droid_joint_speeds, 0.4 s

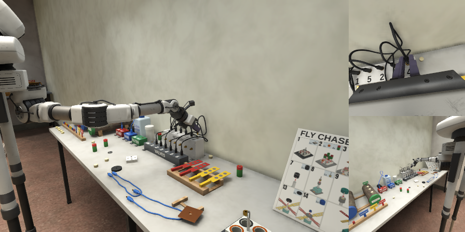R joints 58 89 -93 74 81 -39 12, 981 -199 166, 74 11 -66, 15 -99 0, 13. Torso joints 618. Base. Camera 314 -1167 504, 47 85 -22, 87 -49 -4

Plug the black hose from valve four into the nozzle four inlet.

[0.00, -0.06, -0.02, 0.02, -0.09, 0.08, 0.06, 1.00, 0.000, 0.000, 0.000, 0.000]
